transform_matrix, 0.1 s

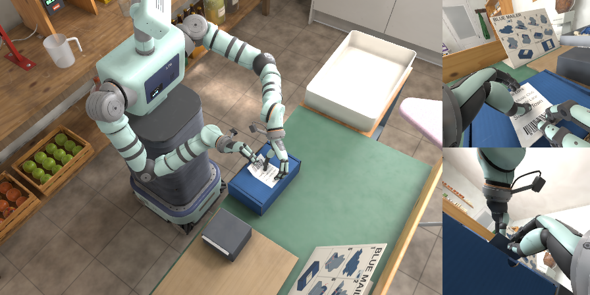R 568 -48 98, 91 -1 -42, 42 -14 90, 0, tips 13 33 103, 19 40 105, 4 43 104. L 637 -49 88, -2 -57 -82, -97 20 -11, 40, tips 16 -13 104, 18 -65 105, 5 -66 104. Base. Camera 946 -635 1175, -39 43 -82, 80 60 -6
right matrix: 0.072 0.416 0.907 0.568 0.990 -0.142 -0.013 -0.048 0.123 0.898 -0.422 0.098; gripper: 0.000; thumb: 0.013 0.033 0.103; index: 0.019 0.040 0.105; middle: 0.004 0.043 0.104
left matrix: -0.229 -0.973 -0.025 0.637 -0.795 0.202 -0.572 -0.049 0.562 -0.112 -0.820 0.088; gripper: 0.040; thumb: 0.016 -0.013 0.104; index: 0.018 -0.065 0.105; middle: 0.005 -0.066 0.104
base: 0.000 0.000 0.000

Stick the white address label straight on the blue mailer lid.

right matrix: 0.070 0.416 0.907 0.568 0.990 -0.142 -0.012 -0.048 0.124 0.898 -0.421 0.099; thumb: 0.014 0.037 0.102; index: 0.018 0.036 0.103; middle: 0.004 0.041 0.104
left matrix: -0.222 -0.975 -0.029 0.637 -0.800 0.199 -0.565 -0.050 0.557 -0.102 -0.824 0.077; thumb: 0.009 -0.013 0.104; index: 0.018 -0.066 0.105; middle: 0.002 -0.064 0.106
